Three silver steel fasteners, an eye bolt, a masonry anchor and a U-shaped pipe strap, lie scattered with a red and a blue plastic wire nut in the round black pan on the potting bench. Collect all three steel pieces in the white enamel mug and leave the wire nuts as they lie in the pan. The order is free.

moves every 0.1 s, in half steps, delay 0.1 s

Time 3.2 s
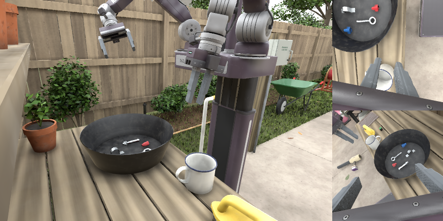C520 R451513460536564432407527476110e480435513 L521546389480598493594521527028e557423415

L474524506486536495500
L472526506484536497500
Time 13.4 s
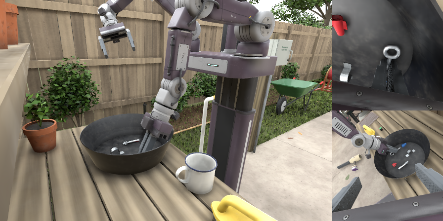C520 R451513460536564432407527476110e480435513 L481595382462589474555500417007e521472407

L502474500
L502446500
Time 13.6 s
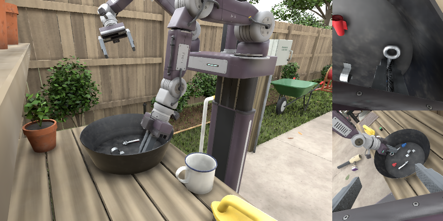C520 R451513460536564432407527476110e480435513 L481594382462589474555500417007e521471407

L502420502502506496500
L508404501505510488500
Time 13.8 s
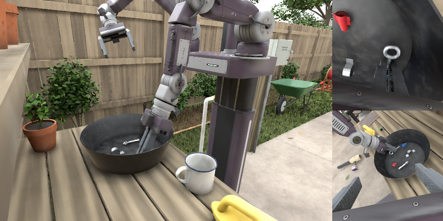C520 R451513460536564432407527476110e480435513 L481587382462589475555500416007e523463408

L523402492510512479500
L542412480514510473500
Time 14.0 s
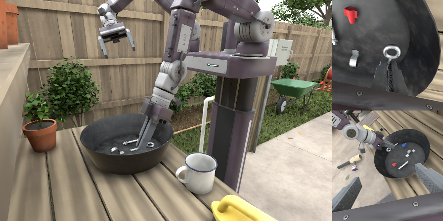C520 R451513460536564432407527476110e480435513 L482577383466591478551499414007e527453409

L563436466516504471500
L581458457517500468500
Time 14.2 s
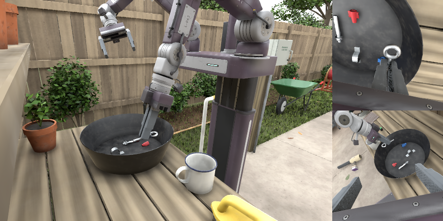C520 R451513461536564432407527476110e480435513 L487568380474595484548498412007e532447407

L586478454517498466500
L586490454517498466500
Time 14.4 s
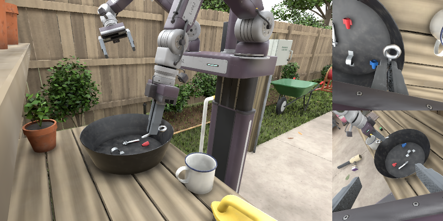C520 R451513460536564432407527476110e480435513 L495565376485598490548499412007e536446404

L587498456519496466500
L585500459519496466500
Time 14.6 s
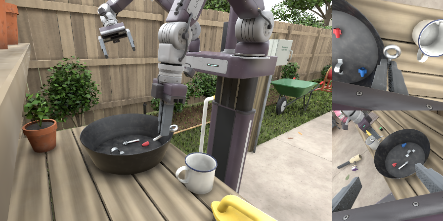C520 R451513460536564432407527476110e480435513 L504564371497600497549499413007e538448399

L587502458519496468500
L585504459518494470500
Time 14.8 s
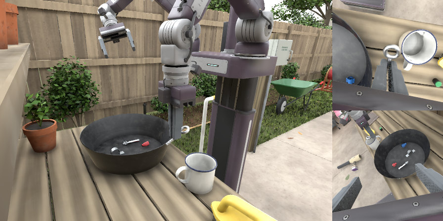C520 R451513460536564432407527476110e480435513 L513565367509600505550500413007e539452395

L575504461512490479500
L561504467507488487500
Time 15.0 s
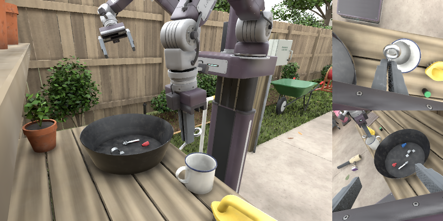C520 R451513460536564432407527476110e480435513 L521565362518598511552500415007e541457390

L536502481503492494500
L516500495
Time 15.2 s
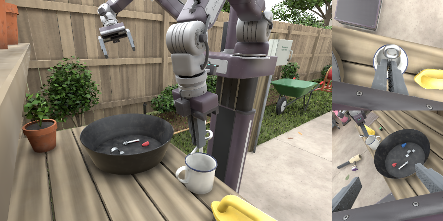C520 R451513460536564432407527476110e480435513 L527566359521597514556500417007e543458388

hold
hold
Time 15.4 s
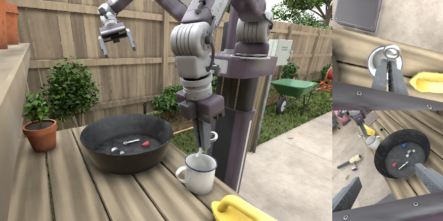C520 R451513460536564432407527476110e480434513 L528566359521597515556500417007e543458388

L500498502
hold
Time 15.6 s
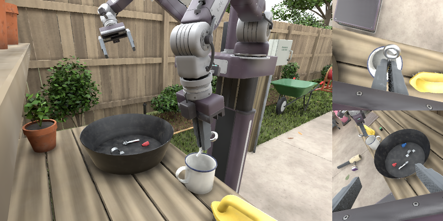C520 R451513460536564432407527476110e480435513 L527566359521597514556500417007e543458388

L500498502
hold
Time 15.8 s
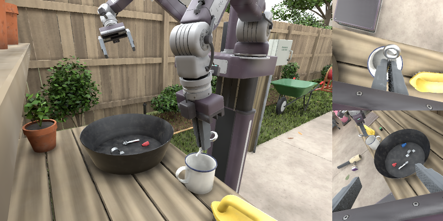C520 R451513460536564432407527476110e480435513 L527566359521597514556500417007e543458388

hold
hold
L498532502
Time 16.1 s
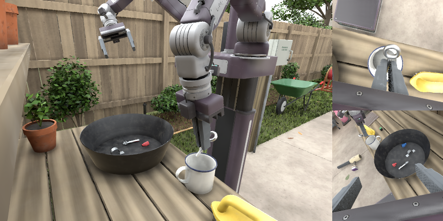C520 R451513460536564432407527476110e480435513 L527566359521597514556500417007e542458388

L494564501
L492578499
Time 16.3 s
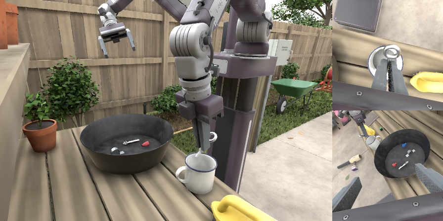C520 R451513460536564432407527476110e480435513 L527570359522597515556500417007e541464387

L492574495
L494558497
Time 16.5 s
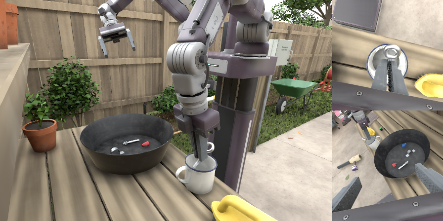C520 R451513460536564432407527476110e480435513 L526579359522596515556500417007e540471385

L498540500498500500510
L500520502498500500508
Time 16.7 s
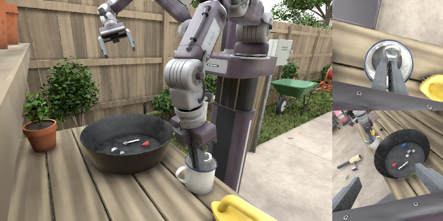C520 R451513460536564432407527476110e480434513 L525584358522596515556500417007e539476385

L502506502
hold
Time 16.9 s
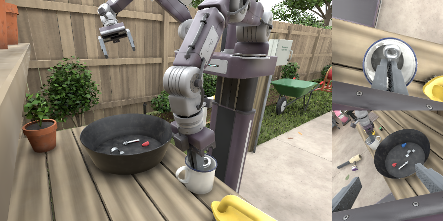C520 R451513460536564432407527476110e480434513 L525586358522597514556500417015e539476385

hold
hold
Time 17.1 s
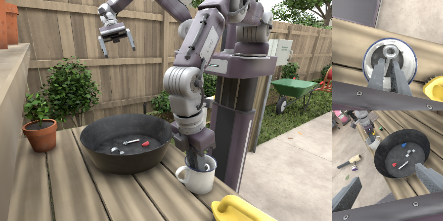C520 R451513460536564432407527476110e480435513 L525586358522597514556500417015e539476385

L498470504500502502500
L493442511498502504500
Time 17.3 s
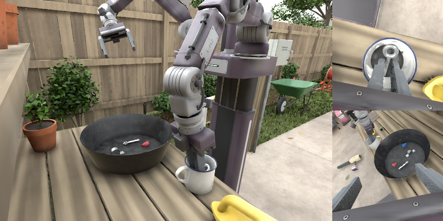C520 R451513460536564432407527476110e480435513 L525584358521597514556500417015e539474385

L478424530499502508503
L464424549499500516510
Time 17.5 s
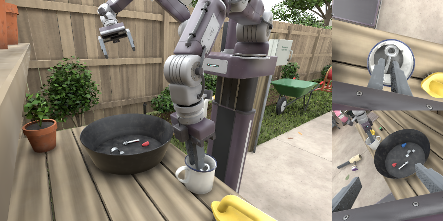C520 R451513460536564432407527476110e480435513 L523577361519597513555501416018e539466388

L447440565498494524500
L438460574499488530506
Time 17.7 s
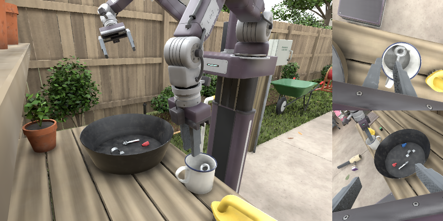C520 R451513460536564432407527476110e480435513 L517570367510599512556504417025e539456392

L430478578497488530500
L429490580495490531500
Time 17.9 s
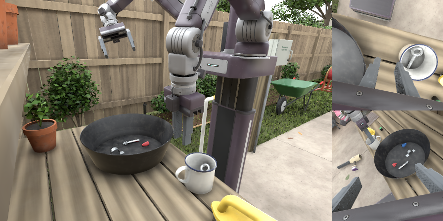C520 R451513460536564432407527476110e480435513 L510567375499599511559509420031e539450396

L429500582492492527500
L429508580488494523500
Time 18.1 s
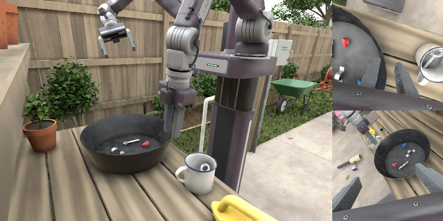C520 R451513460536564432407527476110e480435513 L502567384489599507560512421031e537447402

L430516578483496517500
L432522576479500516500
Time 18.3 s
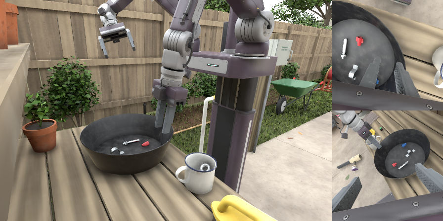C520 R451513460536564432407527476110e480435513 L495569392483598501561511421031e532446408

L430530574477502516500
L430534570475504516500
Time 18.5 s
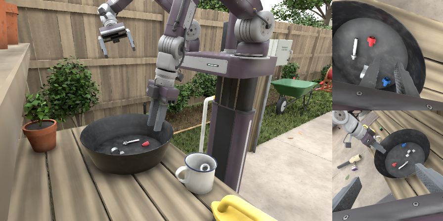C520 R451513460536564432407527476110e480435513 L488572400477597493559508420031e527448416

L429538566475506516500
L431542562477506518500
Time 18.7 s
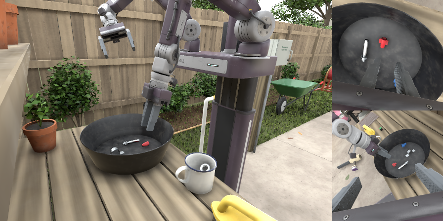C520 R451513460536564432407527476110e480435513 L481577407472595484558503418031e521452424

L440542551485506513500
L455538538491506509500
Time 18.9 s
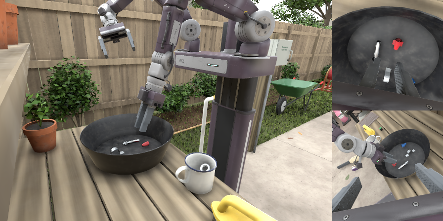C520 R451513461536564432407527476110e480435513 L474581412467592479556500417031e517458430

L475524518
L493508507
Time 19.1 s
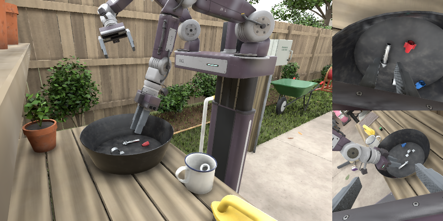C520 R451513461536564432407527476110e480435513 L471584415466591477555499416031e515462433

hold
hold
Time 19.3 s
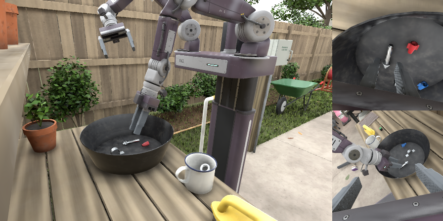C520 R451513460536564432407527476110e480435513 L471584415465591477554500416031e515462433

hold
hold
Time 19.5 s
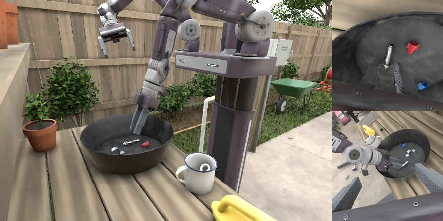C520 R451513460536564432407527476110e480435513 L471584415465591477554500416031e515462433

hold
L504500498
hold
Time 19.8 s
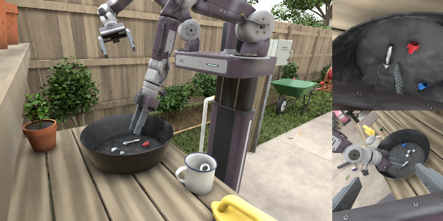C520 R451513461536564432407527476110e480435513 L471584415465591478554500416031e515462433

hold
L502498500
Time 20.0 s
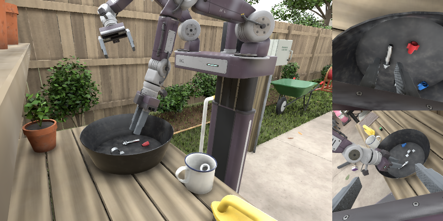C520 R451513460536564432407527476110e480435513 L471585415465591478554500416031e515462433

hold
L500512498
L496538494500498500500
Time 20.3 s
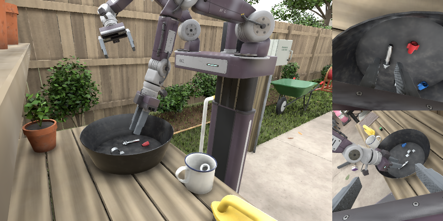C520 R451513461536564432407527476110e480435513 L471585415465591478554500416031e515463432

L494548495500496500500
L494542495
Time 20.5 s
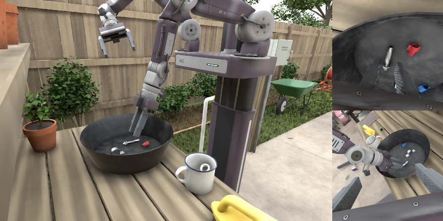C520 R451513461536564432407527476110e480435513 L470590414466591477555500417031e513468432

L496526496
L500510498
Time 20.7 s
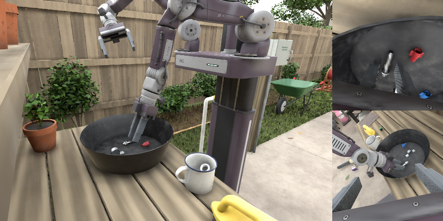C520 R451513460536564432407527476110e480435513 L469594414466591477556500417031e513472432

L502500500
hold
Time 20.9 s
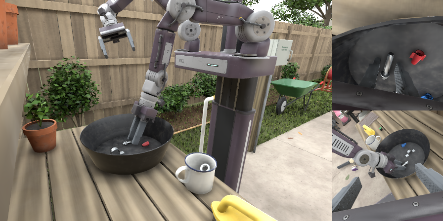C520 R451513460536564432407527476110e480435513 L469595413466591477556500417031e513472432

hold
L502498500500498500470
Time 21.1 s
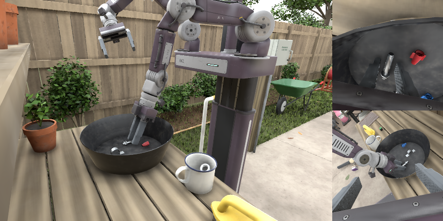C520 R451513461536564432407527476110e480435513 L469595414466591477556500417031e513472432

hold
hold
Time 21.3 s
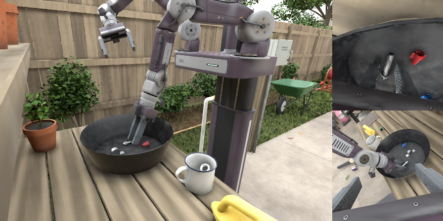C520 R451513460536564432407527476110e480435513 L469595414466591477557500418019e513472432

hold
hold
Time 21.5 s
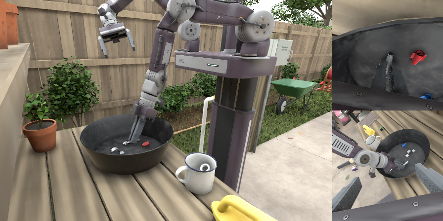C520 R451513460536564432407527476110e480435513 L469595414466591477557500418008e513472432

hold
L504482500
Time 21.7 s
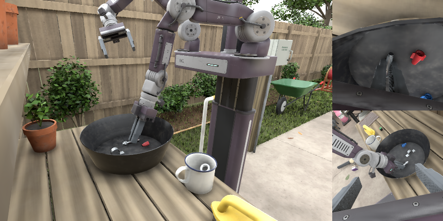C520 R451513460536564432407527476110e480435513 L469595414466591477557500418008e513472432

L502454500500502502500
L502424500504500504500
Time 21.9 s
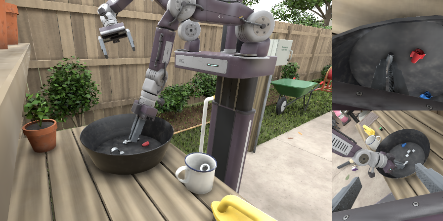C520 R451513460536564432407527476110e480435513 L469591414466591477556500417008e514468432

L506400499512500501500
L523398486520496496500
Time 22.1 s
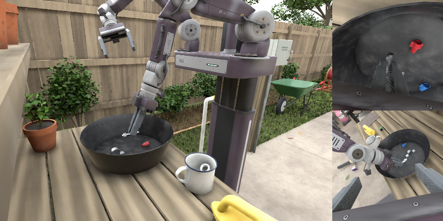C520 R451513461536564432407527476110e480435513 L469580414465591480556504417008e517459431

L545412466528492494500
L566436446531486491500
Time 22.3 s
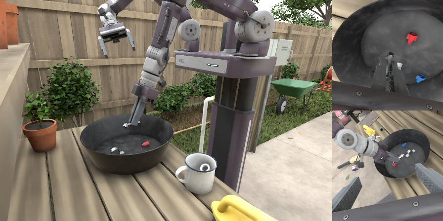C520 R451513461536564432407527475110e480435513 L473570411467594488559510420008e522449426

L581460433531482487500
L586480428531480483500
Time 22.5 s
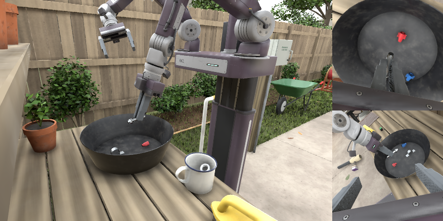C520 R451513460536564432407527476110e480435513 L480566404471596497564517425008e528444418

L592492426528478478500
L594496424526478474500
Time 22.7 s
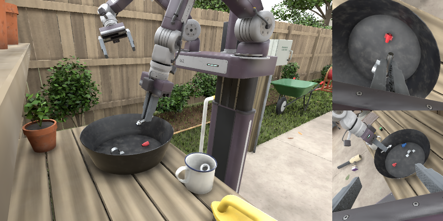C520 R451513460536564432407527476110e480435513 L489564396478597506570520432008e533444410

L596500422522480472500
L595502420518484472500
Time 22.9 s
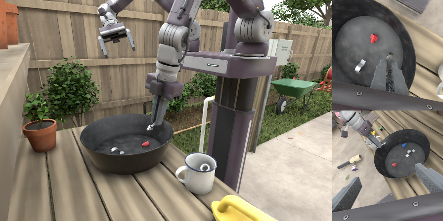C520 R451513460536564432407527476110e480435513 L498564388487598513577518439008e537445403

L595504420516486471500
L593504420511486469500
